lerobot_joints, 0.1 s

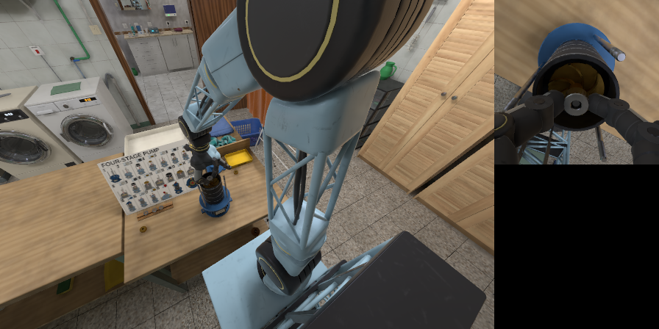R joints -9 4 1 130 0 46 75, 488 70 1051, -1 0 -100, 42 -91 0, 21, tips 0 -24 175, 30 100 175, 0 20 177, -30 101 174. Torso joints 481. Base. Camera 8 162 1632, 58 -35 -73, -51 -86 0
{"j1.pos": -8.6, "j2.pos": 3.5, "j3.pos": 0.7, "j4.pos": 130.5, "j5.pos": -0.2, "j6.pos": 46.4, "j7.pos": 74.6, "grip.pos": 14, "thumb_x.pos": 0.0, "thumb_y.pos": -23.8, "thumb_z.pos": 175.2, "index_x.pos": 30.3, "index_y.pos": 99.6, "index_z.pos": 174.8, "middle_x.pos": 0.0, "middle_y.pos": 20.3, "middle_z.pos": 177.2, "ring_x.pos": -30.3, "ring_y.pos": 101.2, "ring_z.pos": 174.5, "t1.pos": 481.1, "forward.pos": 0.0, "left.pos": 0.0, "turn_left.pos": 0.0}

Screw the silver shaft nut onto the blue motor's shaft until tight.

{"j1.pos": -9.6, "j2.pos": 3.4, "j3.pos": -0.2, "j4.pos": 130.6, "j5.pos": 0.1, "j6.pos": 46.4, "j7.pos": 96.4, "grip.pos": 4, "thumb_x.pos": 0.0, "thumb_y.pos": -15.9, "thumb_z.pos": 172.6, "index_x.pos": 30.3, "index_y.pos": 99.3, "index_z.pos": 174.9, "middle_x.pos": 0.0, "middle_y.pos": 7.8, "middle_z.pos": 172.9, "ring_x.pos": -30.3, "ring_y.pos": 106.6, "ring_z.pos": 170.9, "t1.pos": 481.1, "forward.pos": 0.2, "left.pos": 0.0, "turn_left.pos": 0.0}
